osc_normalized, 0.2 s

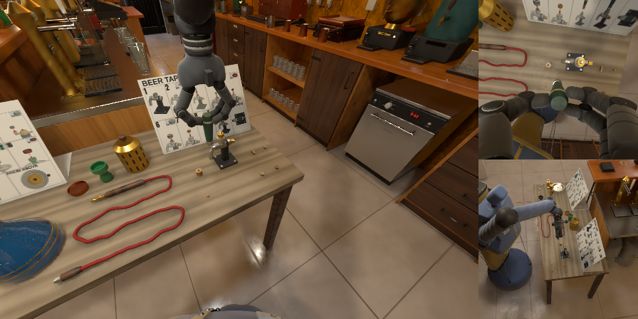R 575 107 251, 3 3 -100, 53 -85 -1, 21, tips 0 -24 159, 15 20 161, -15 18 160. Head 2 45. Camera 135 1 541, 71 3 -71, 4 -100 0

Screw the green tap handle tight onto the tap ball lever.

[0.240, -0.057, -0.006, -0.037, 0.034, 0.401, 0.91, 0.000, 0.000, 0.000, 0.000, 0.000, 0.000, 0.000, 0.000, 0.000, 0.000, 0.000]
